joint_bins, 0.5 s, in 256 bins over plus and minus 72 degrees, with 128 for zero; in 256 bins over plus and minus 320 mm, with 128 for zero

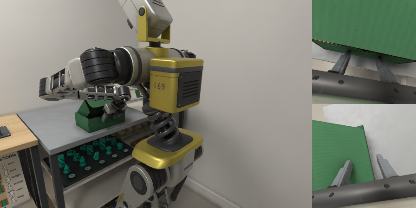R joints 87 25 -94 77 -71 62 -44, 517 -9 937, -1 50 -87, 100 0 -1, 60. L joints 71 13 -107 121 -154 99 113, 365 1 858, 64 0 -76, 0 -100 0, 60. Torso joints 411. Base. Camera -428 494 1217, 65 -71 -29, -73 -68 3

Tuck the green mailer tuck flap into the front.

124 124 128 119 129 128 122 140 128 128 128 128 128 128 128 140 128 128 128 128
